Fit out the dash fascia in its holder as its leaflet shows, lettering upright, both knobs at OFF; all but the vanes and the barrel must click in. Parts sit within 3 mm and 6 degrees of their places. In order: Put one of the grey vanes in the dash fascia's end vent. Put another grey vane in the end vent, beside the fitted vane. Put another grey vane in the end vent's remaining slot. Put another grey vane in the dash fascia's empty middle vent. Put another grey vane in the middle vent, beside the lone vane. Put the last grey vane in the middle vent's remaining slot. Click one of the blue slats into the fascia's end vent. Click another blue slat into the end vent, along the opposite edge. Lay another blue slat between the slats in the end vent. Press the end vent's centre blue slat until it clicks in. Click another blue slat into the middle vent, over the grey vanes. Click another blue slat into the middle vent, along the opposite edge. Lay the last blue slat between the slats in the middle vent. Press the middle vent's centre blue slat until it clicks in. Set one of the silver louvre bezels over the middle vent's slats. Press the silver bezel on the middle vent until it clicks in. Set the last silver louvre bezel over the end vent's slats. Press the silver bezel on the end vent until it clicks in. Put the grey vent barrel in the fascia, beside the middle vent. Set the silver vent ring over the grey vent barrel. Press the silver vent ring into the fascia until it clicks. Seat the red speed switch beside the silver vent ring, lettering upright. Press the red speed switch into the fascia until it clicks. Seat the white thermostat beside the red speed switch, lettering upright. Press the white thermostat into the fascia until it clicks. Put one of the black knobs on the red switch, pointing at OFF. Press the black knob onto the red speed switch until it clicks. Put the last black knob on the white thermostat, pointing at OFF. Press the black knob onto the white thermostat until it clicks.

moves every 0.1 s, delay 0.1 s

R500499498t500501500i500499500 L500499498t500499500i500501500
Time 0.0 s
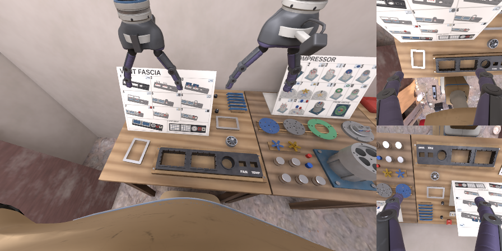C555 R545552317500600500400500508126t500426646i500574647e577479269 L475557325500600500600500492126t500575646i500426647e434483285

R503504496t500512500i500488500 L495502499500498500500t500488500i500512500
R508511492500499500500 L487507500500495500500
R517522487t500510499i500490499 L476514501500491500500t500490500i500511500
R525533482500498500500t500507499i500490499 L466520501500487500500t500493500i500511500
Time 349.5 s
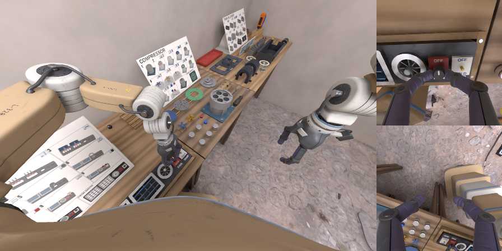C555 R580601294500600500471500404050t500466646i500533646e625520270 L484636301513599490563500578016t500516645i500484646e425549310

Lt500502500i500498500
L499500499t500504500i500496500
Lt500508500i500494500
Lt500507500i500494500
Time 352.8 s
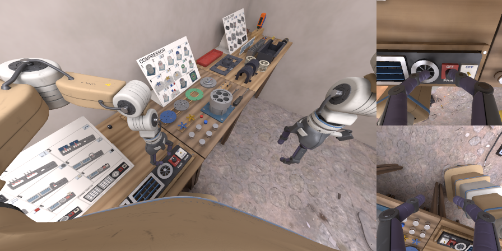C555 R580601295499600500471500404050t500466646i500533646e625520270 L472631302512599491557501582033t500525646i500475647e414545309

L450499536501486503500
L449499536501486503500
L450499536501486503500
L450499535501486503500
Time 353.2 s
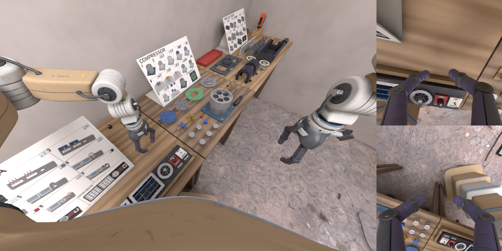C555 R580600294500600500471500404050t500466646i500533646e625520270 L452631317510599494540502592033t500525646i500475647e399542304

L448500536502485504500
L450500536502486504500
L450499536502486503500
L449499537502486503500
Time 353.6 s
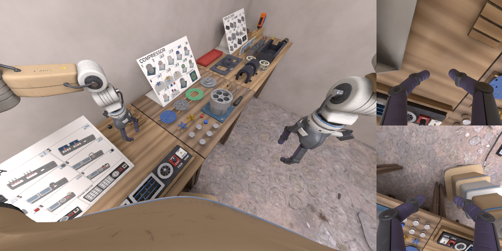C555 R580600294500600500471500404050t500466646i500533646e625520270 L431631332506600496521502598033t500525646i500475647e392541300

L450499536502486504500
L451500535501486505500
L452502531501488507500
L453506524501490512500
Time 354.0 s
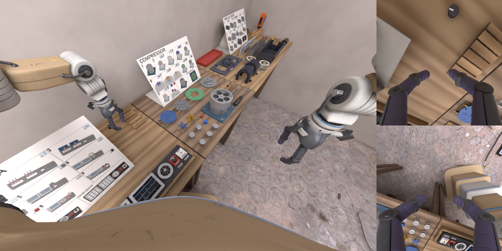C555 R580600294500600500471500404050t500466646i500533646e626520270 L410632347502600498500502600033t500525646i500475647e394541301

L455510515501493516500
L465515506500497517500
L475518500500500515500
L486518498500501510500
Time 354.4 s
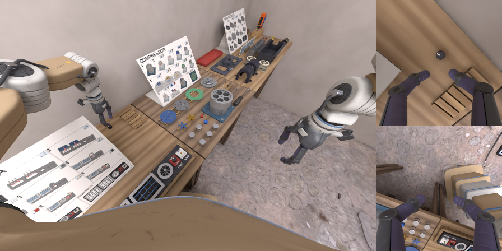C555 R580600294500600500471500404050t500466646i500533646e625520270 L391636355485599497489501599033t500525646i500475647e407546306

L494515497e515517501
hold
L501501497
hold
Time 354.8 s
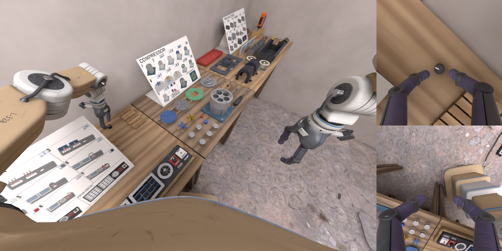C555 R580600294500600500471500404050t500466646i500533646e625520270 L387642354476597497490501599033t500525646i500475647e413552307

L501499497
hold
hold
hold
